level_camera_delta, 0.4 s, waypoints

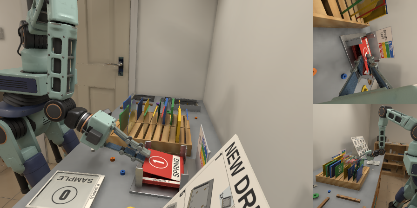R -21 319 499, 89 44 -11, 43 -90 -5, 14. Base. Camera 1178, 2 29 96, 100 -7 0

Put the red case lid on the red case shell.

R504500500506500547500 B500500500
